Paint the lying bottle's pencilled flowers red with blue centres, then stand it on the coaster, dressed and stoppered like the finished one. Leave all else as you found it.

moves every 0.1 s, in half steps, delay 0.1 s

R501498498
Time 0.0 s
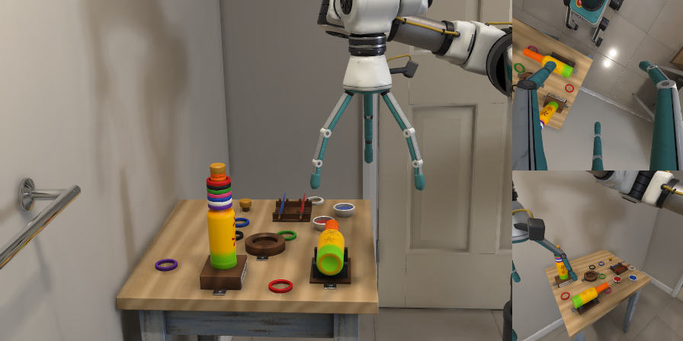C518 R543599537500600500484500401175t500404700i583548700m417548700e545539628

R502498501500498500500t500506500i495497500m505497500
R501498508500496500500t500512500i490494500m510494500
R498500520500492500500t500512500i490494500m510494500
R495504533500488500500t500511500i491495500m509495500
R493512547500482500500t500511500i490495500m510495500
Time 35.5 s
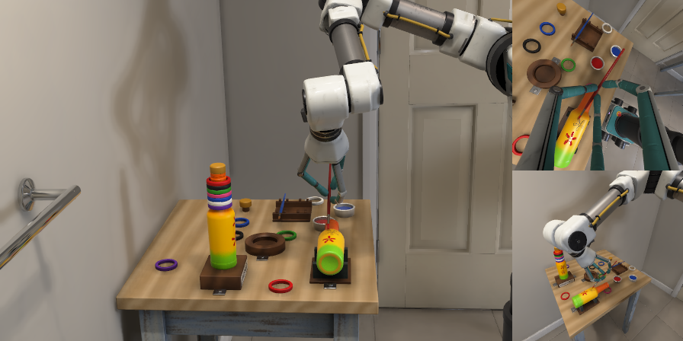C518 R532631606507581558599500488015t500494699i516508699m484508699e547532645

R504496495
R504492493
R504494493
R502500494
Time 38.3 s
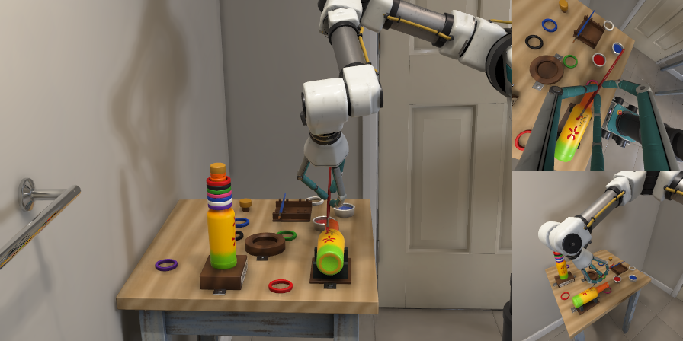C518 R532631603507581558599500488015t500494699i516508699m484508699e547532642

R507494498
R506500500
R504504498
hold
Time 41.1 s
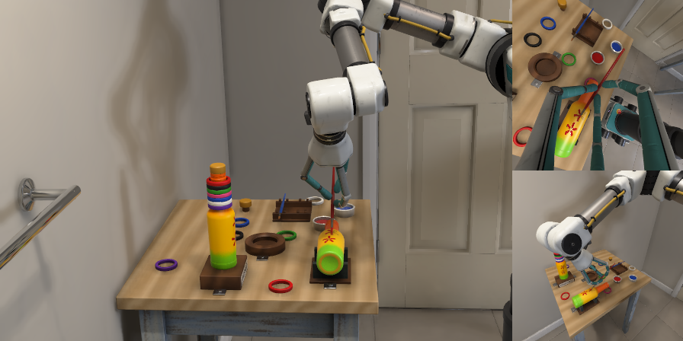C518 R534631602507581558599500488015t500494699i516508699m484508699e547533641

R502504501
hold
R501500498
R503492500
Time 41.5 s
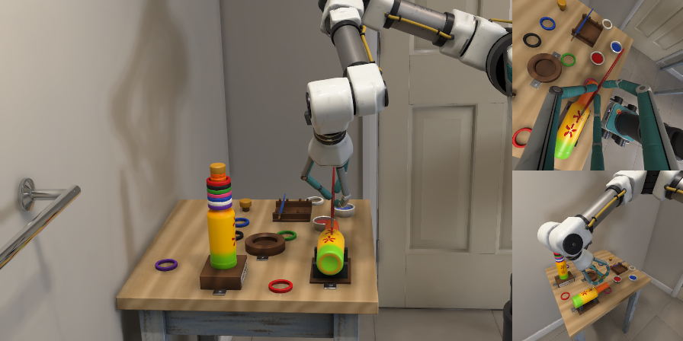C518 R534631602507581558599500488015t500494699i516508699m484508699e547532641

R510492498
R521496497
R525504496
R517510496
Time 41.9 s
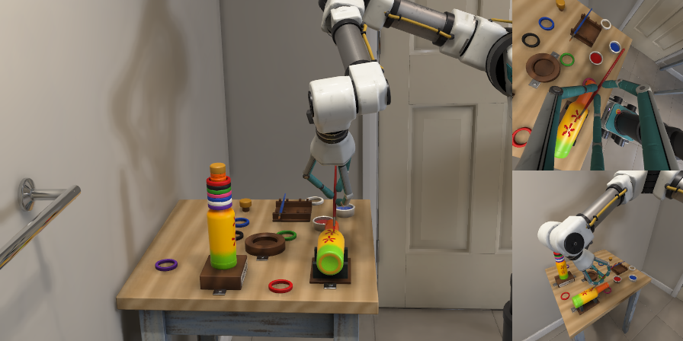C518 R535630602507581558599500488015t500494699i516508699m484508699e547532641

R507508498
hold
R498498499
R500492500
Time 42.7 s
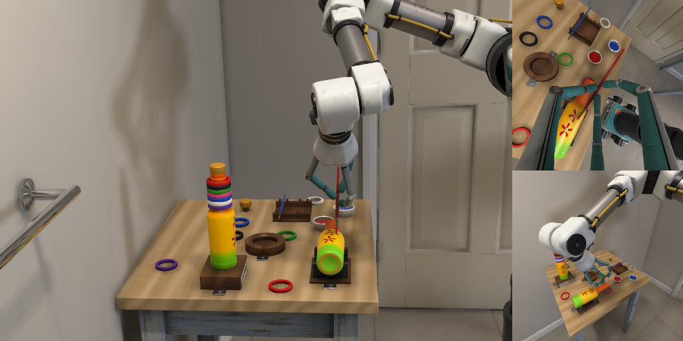C518 R536631603507581558599500488015t500494699i516508699m484508699e547532642

R498498499
R498492499
R497492500
R497496500
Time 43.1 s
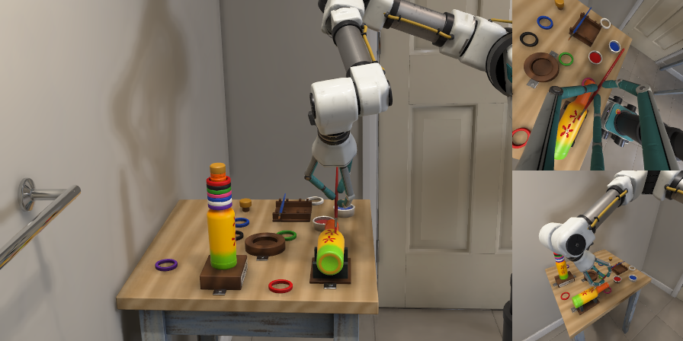C518 R536631603507581558599500488015t500494699i516508699m484508699e547532642

R498502499
R498502499
R501498498
R501492498
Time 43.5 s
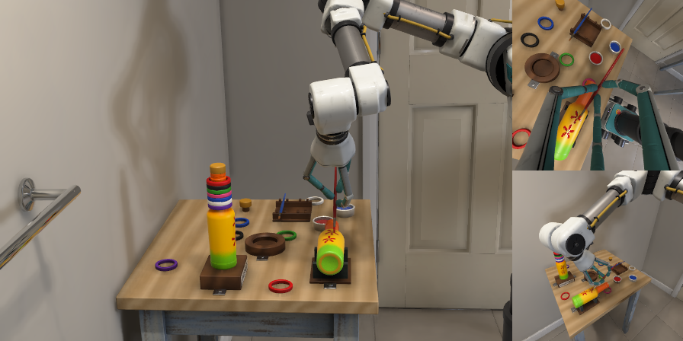C518 R535631603507581558599500488015t500494699i516508699m484508699e547532642

R503490500
hold
hold
R503496497
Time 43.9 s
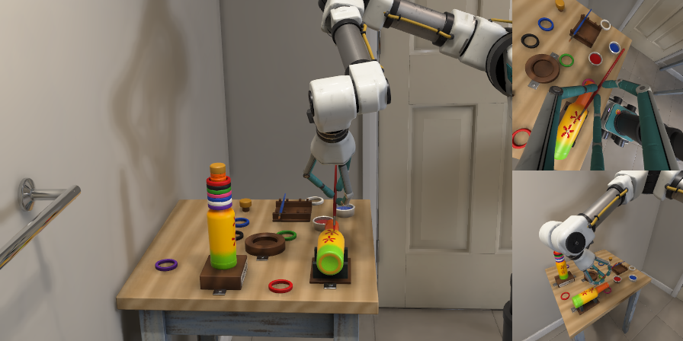C518 R535630603507581558599500488015t500494699i516508699m484508699e547532642

hold
hold
R506498508
R511500518e502496513
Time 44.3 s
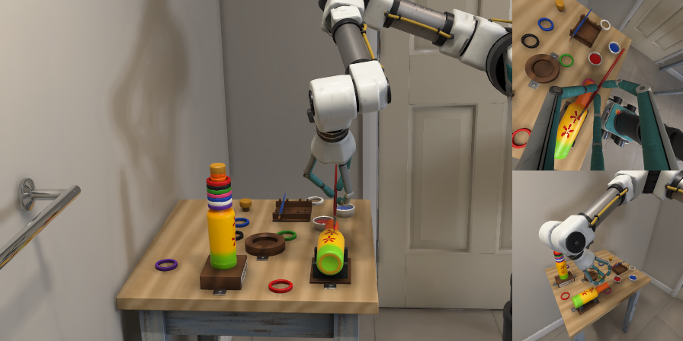C518 R535630603507581558599500488015t500494699i516508699m484508699e547532642

R511504518e502496510
R506506511
R502506501
hold
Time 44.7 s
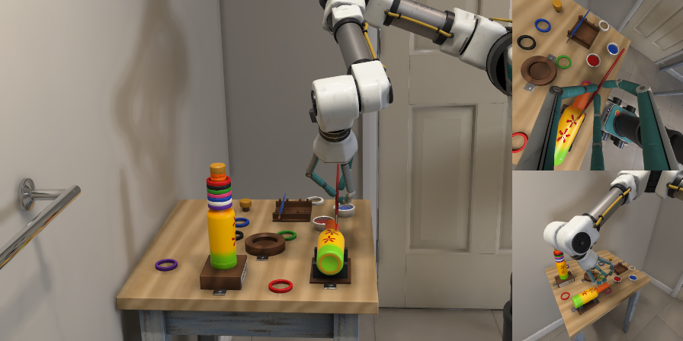C518 R536631606507581558599500488015t500494699i516508699m484508699e548531644

R500496494
R500490494
R498494493
R498500496
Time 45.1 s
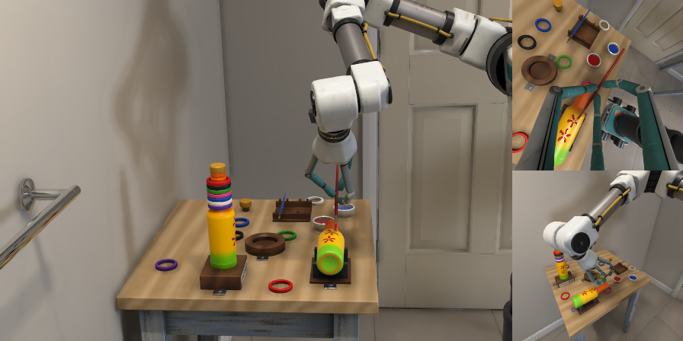C518 R536631605507581558599500488015t500494699i516508699m484508699e548531644

R498504496
R498500496
R500494494
R498490493
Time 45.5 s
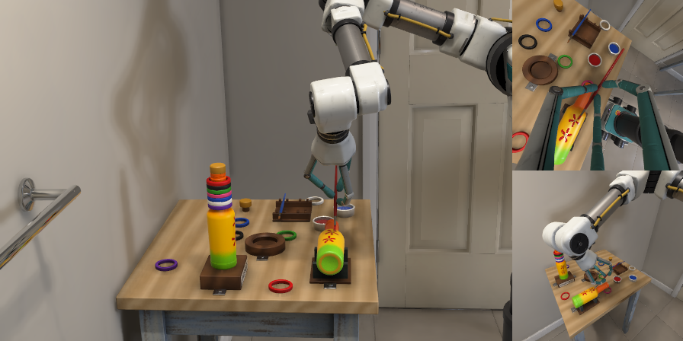C518 R535631605507581558599500488015t500494699i516508699m484508699e548531643

R498494493
R498500496
R500504497
R500502497
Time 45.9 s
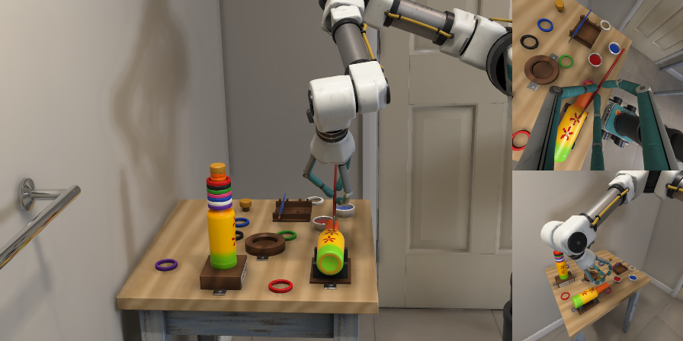C518 R535631604507581558599500488015t500494699i516508699m484508699e548531643

R501496496
R503488497
R502484501
R496480507
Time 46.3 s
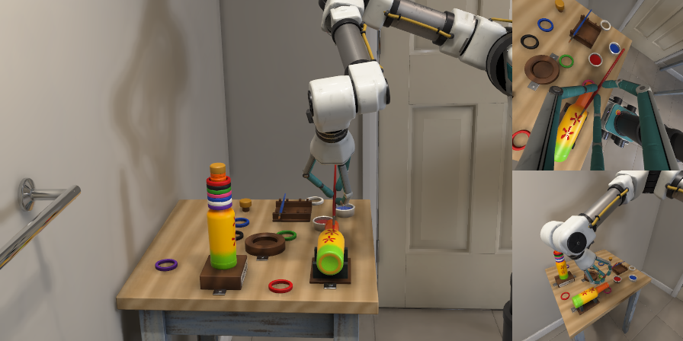C518 R535630604507581558599500488015t500494699i516508699m484508699e547531643

R482486521
R468492530
R471498527
hold
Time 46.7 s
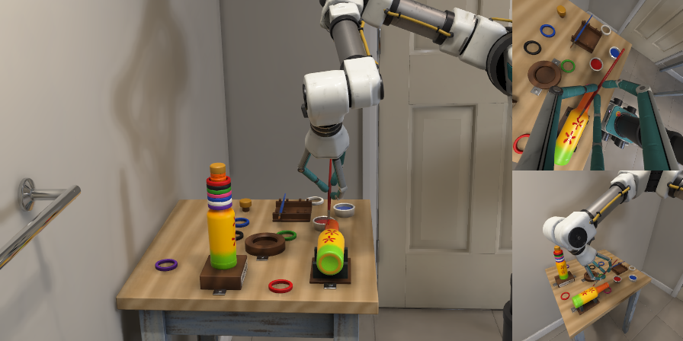C518 R532628608507581558599500488015t500494699i516508699m484508699e548530646

R493498505502500501500
hold
hold
hold
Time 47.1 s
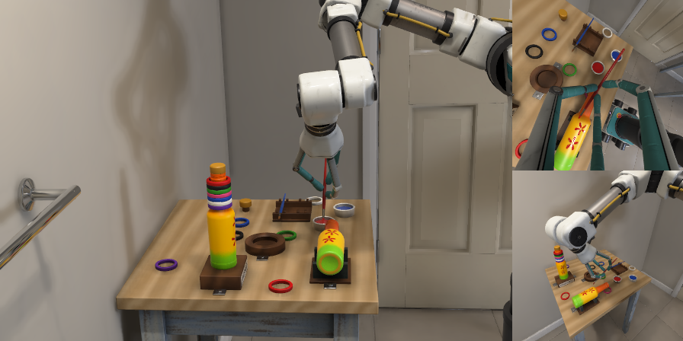C518 R530628609507581558599500488015t500494699i516508699m484508699e548531647

R506496487
R510496477e499498477
R517498462
R521502452
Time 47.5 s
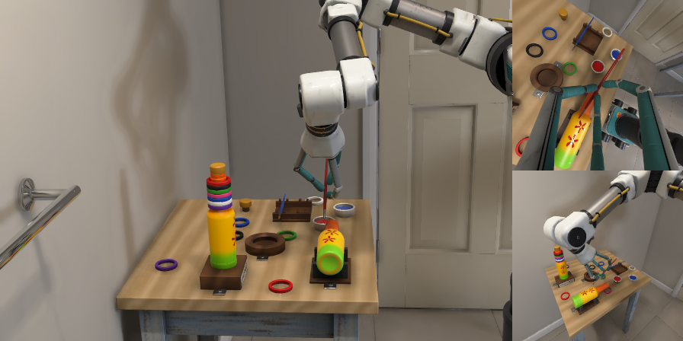C518 R531628607507581558599500488015t500494699i516508699m484508699e548531646

R522508453
R517510462
R511508475
R506504487
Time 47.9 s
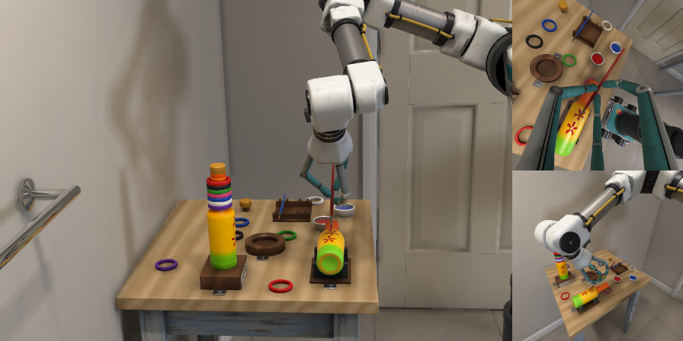C518 R534630601507581559599500488015t500494699i516508699m484508699e547531640

R502504494
R501506498
R501506498
R502504501
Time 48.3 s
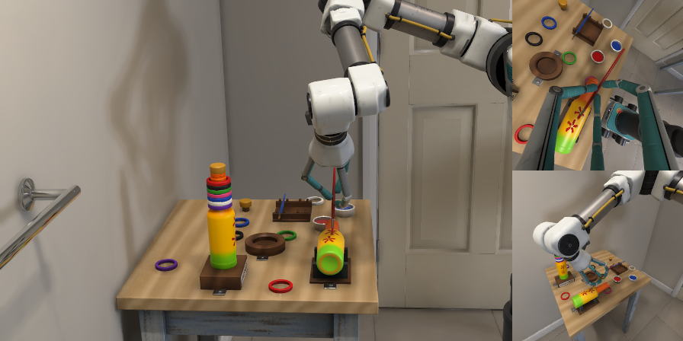C518 R534631600507581558599500488015t500494699i516508699m484508699e547532639

R503496503
R505492504
R503494503
R502500501
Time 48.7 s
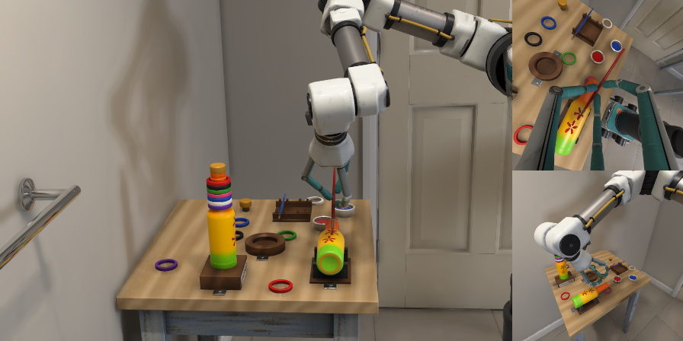C518 R534630601507581558599500488015t500494699i516508699m484508699e547532639

R500504500
R500502500
R503496500
R503490500
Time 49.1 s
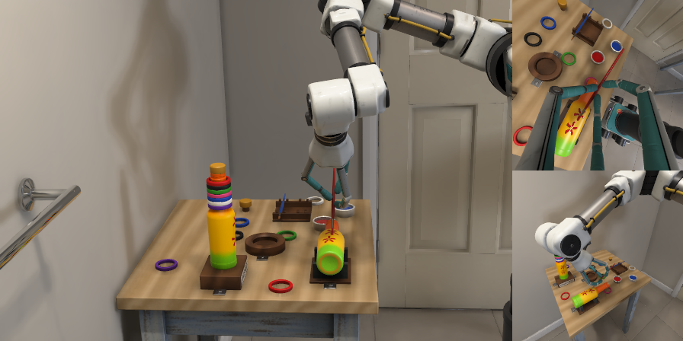C518 R534631601507581558599500488015t500494699i516508699m484508699e547533640

R503484497
R495484493
R479490479e499502480
R462500467e493514462
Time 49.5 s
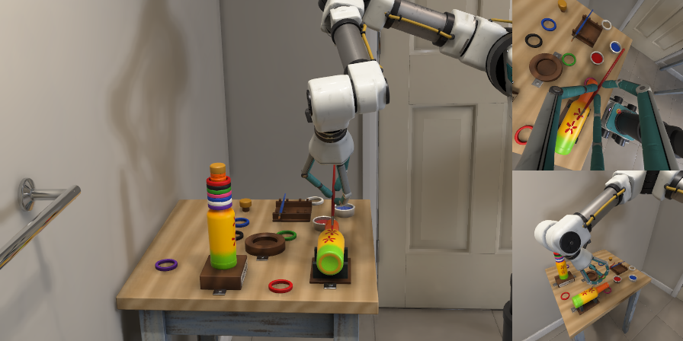C518 R534629601507581558599500488015t500494699i516508699m484508699e547532640

R465508467
R478514473
R495514488
R504512493
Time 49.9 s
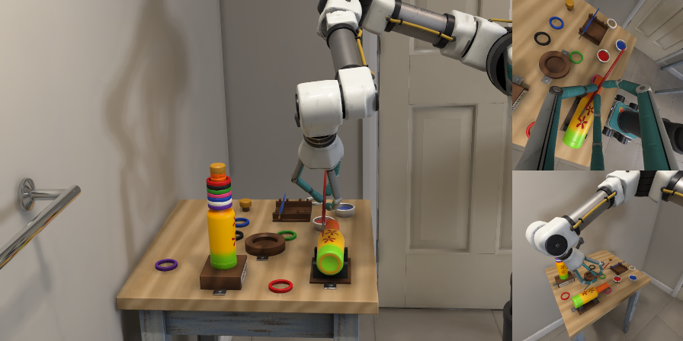C518 R529631596507581558599500488015t500494699i516508699m484508699e546534635

hold
R505502497
R505494497
R504490495
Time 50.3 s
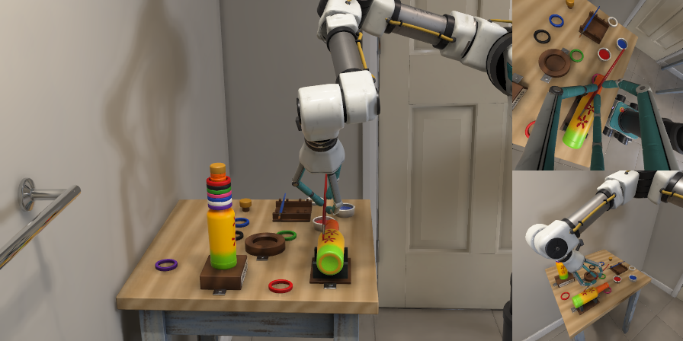C518 R529632596507581558599500488015t500494699i516508699m484508699e546535634

R504492495
R505500497
hold
hold
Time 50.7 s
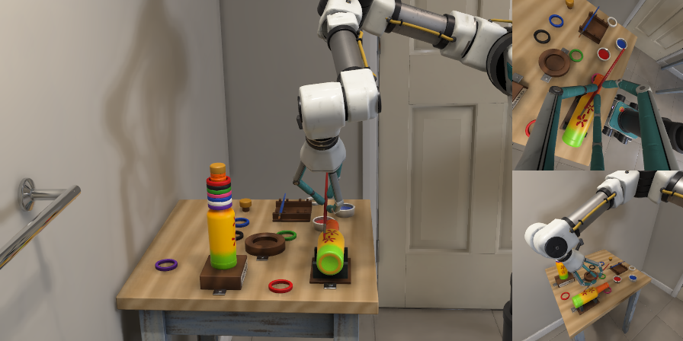C518 R530631595507581558599500488015t500494699i516508699m484508699e546534634

R503494497
R501488498
R501484498
R504482498
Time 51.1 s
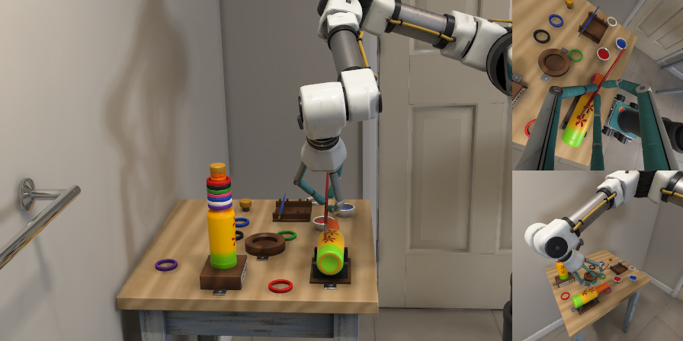C518 R530631595507581558599500488015t500494699i516508699m484508699e546534634

R521486497
R537492495
R537500495e504490498
R525508496e501498496
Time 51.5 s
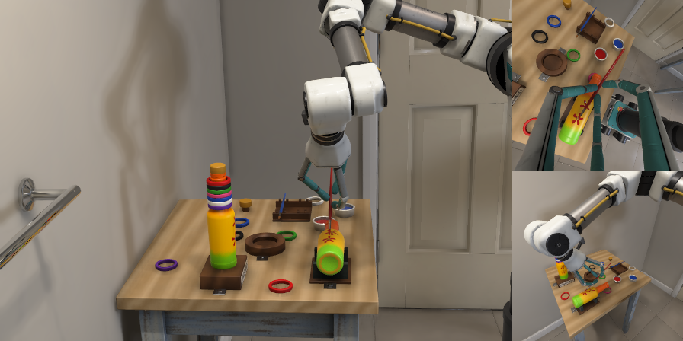C518 R533629595507581558599500488015t500494699i516508699m484508699e547533635

R510512498
R501514498
hold
hold
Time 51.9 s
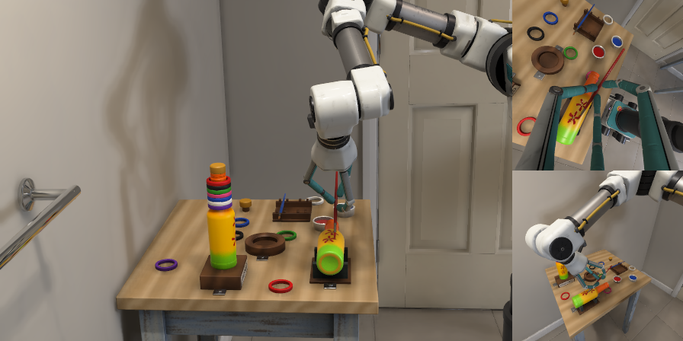C518 R535631595507581559599500488015t500494699i516508699m484508699e547533634

R503496497
R503488497
R503482503
R502476510
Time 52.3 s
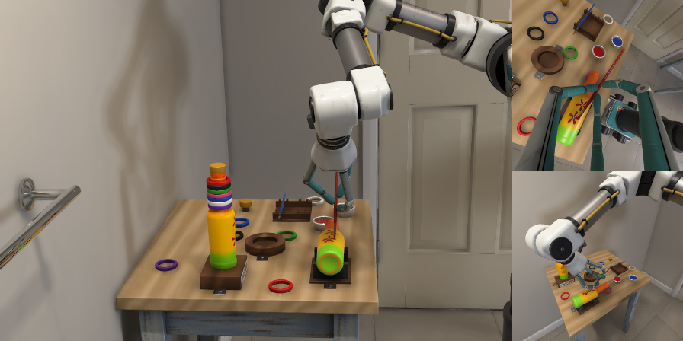C518 R535631595507581558599500488015t500494699i516508699m484508699e547533634

R495480530
R485486548
R477494565
R474500573e505496561
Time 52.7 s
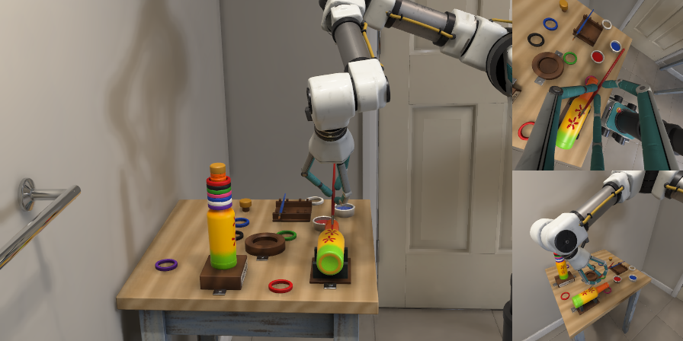C518 R533628600507581558599500488015t500494699i516508699m484508699e547531638

R481502555
hold
R498500509
R500498500
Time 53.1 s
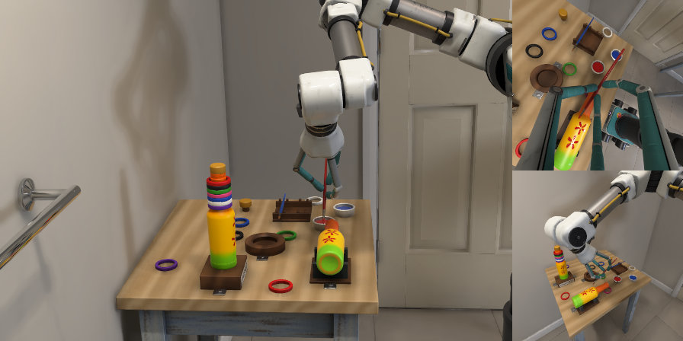C518 R530628609507581558599500488015t500494699i516508699m484508699e548531646

hold
hold
R501486498
R500478503497500500500
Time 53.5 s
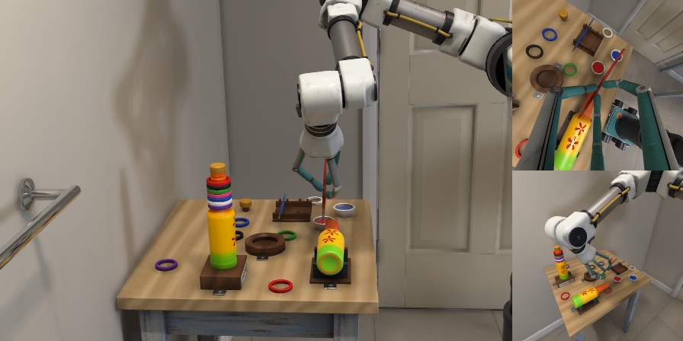C518 R530628609507581558599500488015t500494699i516508699m484508699e548530647

R496486531489500501500
R492506567477500501500
R484530606465500504500e538516669
R480546632458498506500e560526702
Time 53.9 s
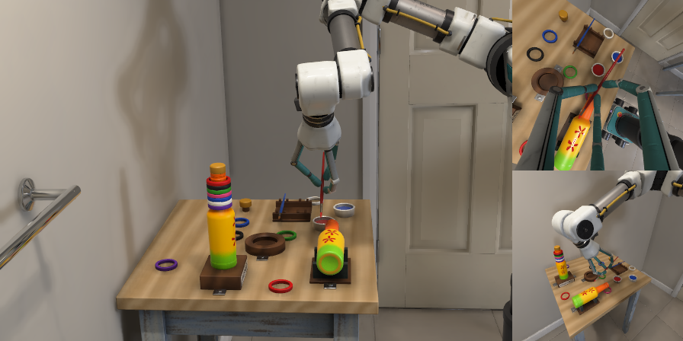C518 R529628614506585553599500488015t500494699i516508699m484508699e550529654

R481554643452498506500
R481558649452498506500
R480560647452498506500
R480560644452498506500e632580683
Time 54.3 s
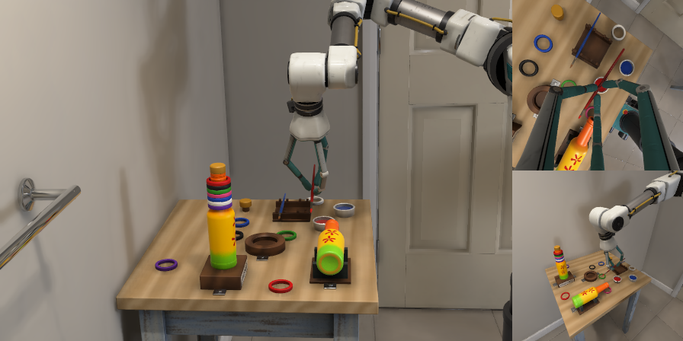C518 R525637636504596529599499489015t500494699i516508699m484508699e561535687

R482560633457498507500e629574648
R485558617462500507500
R490554581473500506500
R495552549
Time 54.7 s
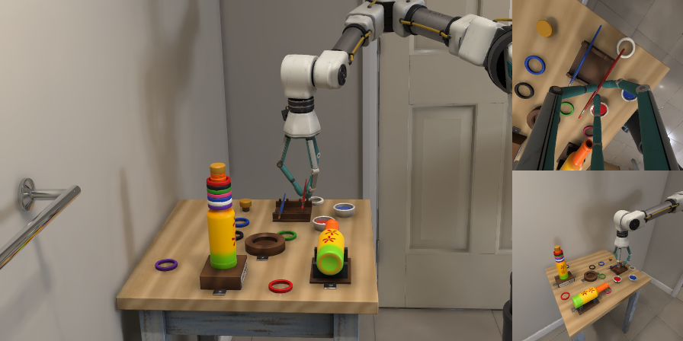C518 R521647655501600505599500490015t500494699i516508699m484508699e580547713

R497546519
R499536504499500502500
R501522498
hold
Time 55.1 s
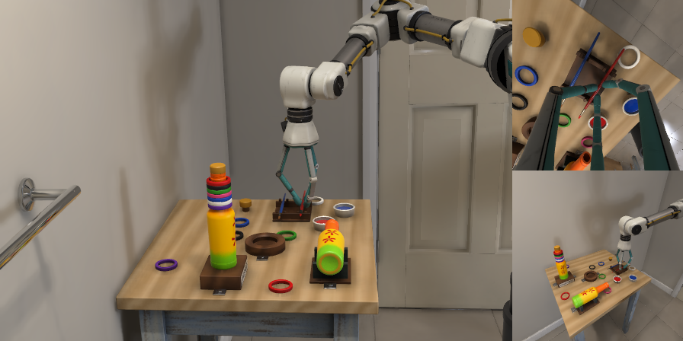C518 R521655659500600501599500490015t500494699i516508699m484508699e585553717

hold
hold
hold
Rt500501500i500500501m500500501
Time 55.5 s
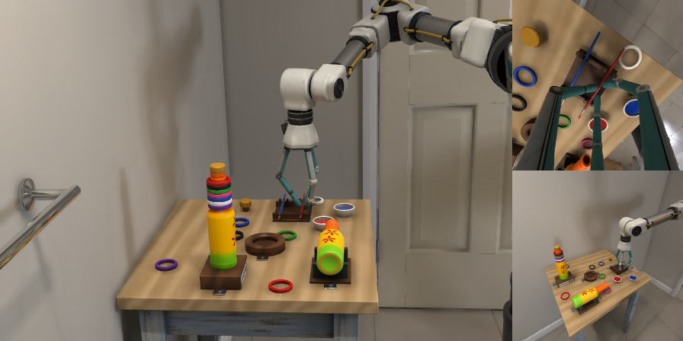C518 R521656659500600500599500490015t500494699i516508699m484508699e585554718

Rt500499500i500500501m500500501
Ri501500500m499500500
Rt500499499i502500499m498500499
Rt500499499i503501499m497501499
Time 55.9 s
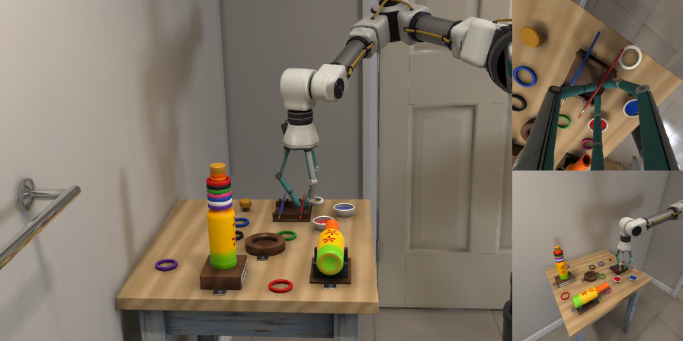C518 R521656659500600500599500490017t500491699i516509699m484509699e585554718

Rt500498500i503501500m497501500
Rt500487500i508504500m492504500
Rt500486501i506504501m494504501
Ri503503501
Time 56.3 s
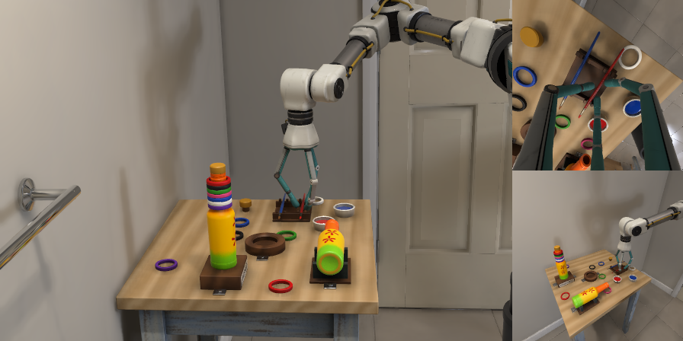C518 R521656659500600500599500490032t500482699i522512699m478512699e585554718

R501494498i499500500m501500500
R501486498t500499500i497499500m503499500
R496472499t500499500
R479456500
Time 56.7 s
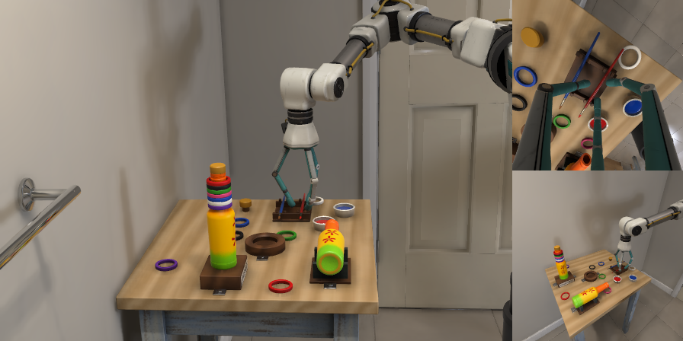C518 R521655659500600500599500490037t500476699i522513699m478513699e585553718

R459446501500502500500
R438450504
R431466506
R446488503500502500500
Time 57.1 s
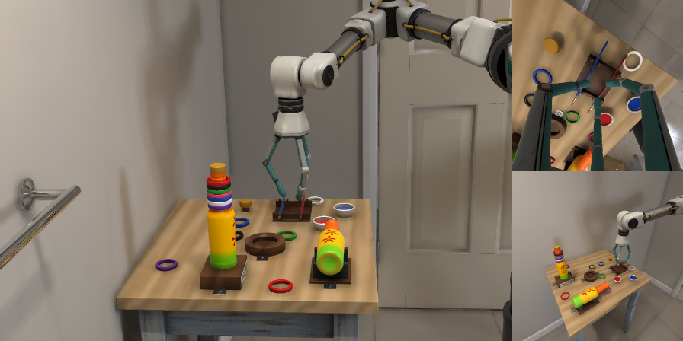C518 R514647660500600500599500489036t500476699i521513699m479512699e584551716

R469504502e484500488
R489508501
R497506500
hold
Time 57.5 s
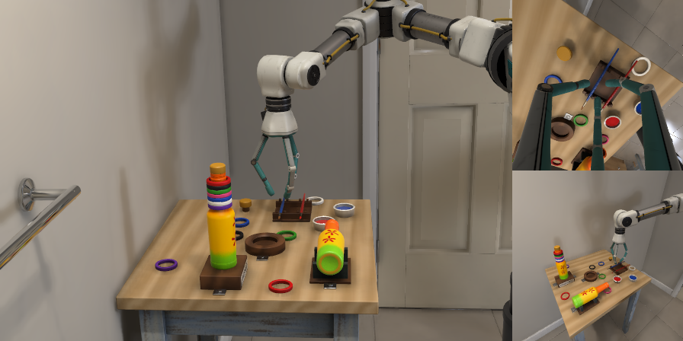C518 R508648661500600500599500488036t500476699i521513699m479512699e580550713

hold
hold
R503498497
hold
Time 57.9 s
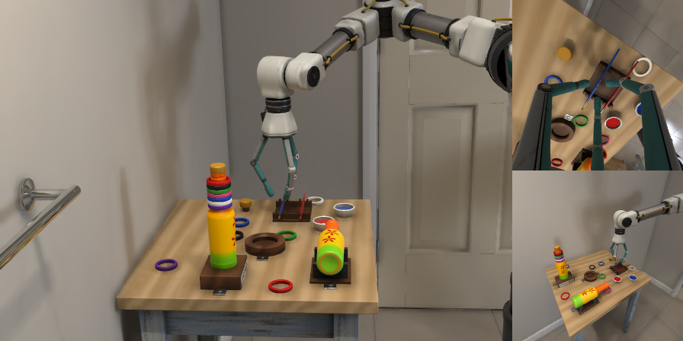C518 R508648661500600500599500488036t500476699i521513699m479512699e580550713

hold
R501506498
R501514498
R503526500
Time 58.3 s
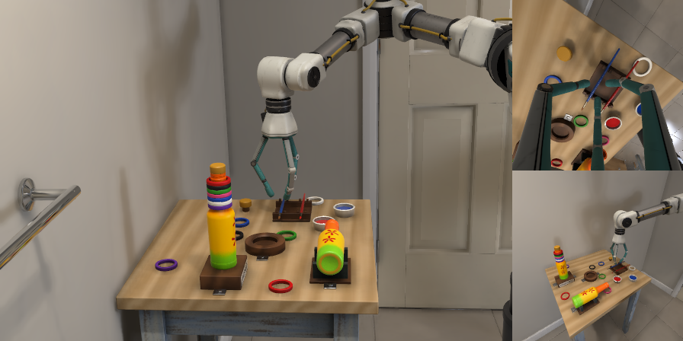C518 R508649661500600500599500488036t500476699i521513699m479512699e580550713

R503534500497500500500
R503532500
R501526498
R500514497
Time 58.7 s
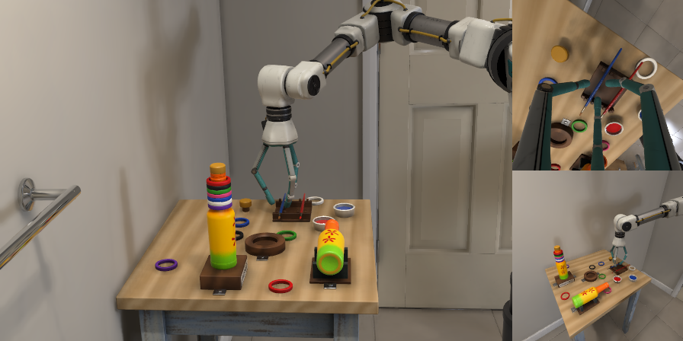C518 R508654661500600499599500488036t500476699i521513699m479512699e579553713

R503508497
hold
hold
R501498498
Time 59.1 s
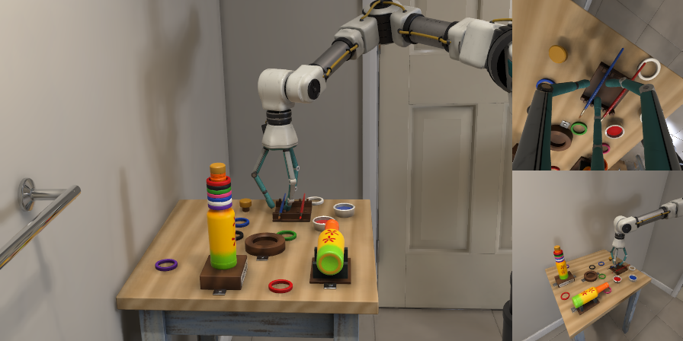C518 R508656661500600499599500488036t500476699i521513699m479512699e579554713

hold
hold
Rt500505501i494496500m506496500
hold
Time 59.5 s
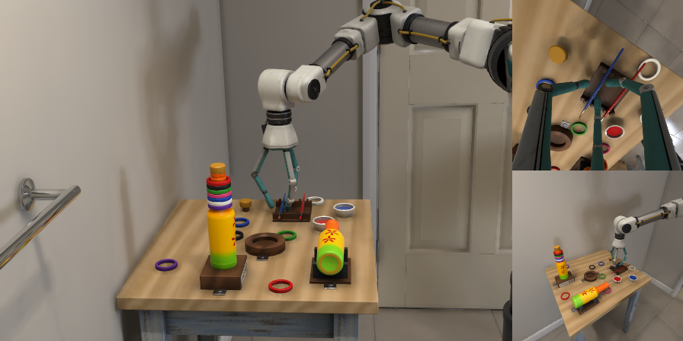C518 R508656661500600499599500488036t500476700i521512699m479512699e579554713

Rt500506501
Rt500508500
Rt500509499
Rt500509498
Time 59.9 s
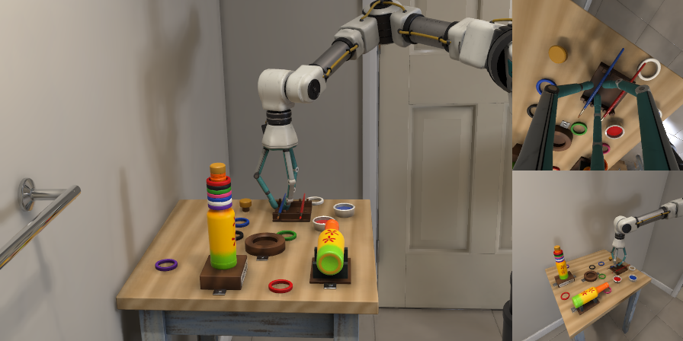C518 R508656661500600499599500488020t500486700i515509699m485509699e579554714

Rt500509498
Rt500506499
Rt500508499
Rt500509498
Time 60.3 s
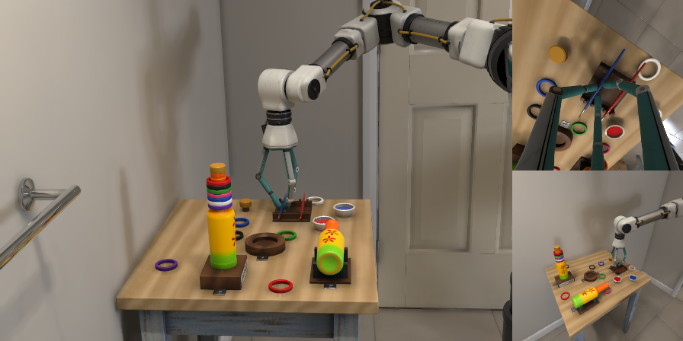C518 R508656661500600499599500488016t500493699i515510700m485510699e579554713

Rt500510498i501497500
Rt500509496i501495499m501496500
Rt500509496i501493499m501493500
Rt500507496i500491498m501490499
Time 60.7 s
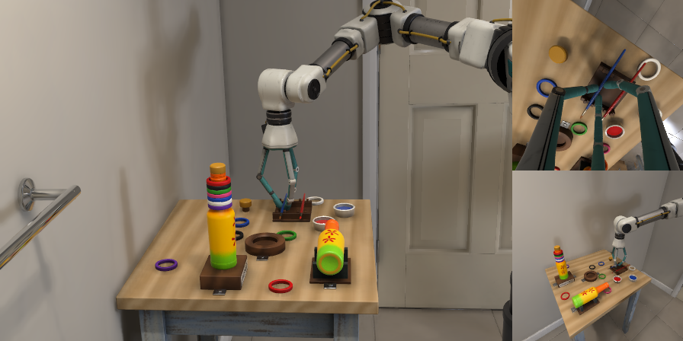C518 R508656661500600499599500488015t500496699i516511700m485511700e579554713

R503492497
R503480497
R514464499508500499500
R534450503517500499500e510464501
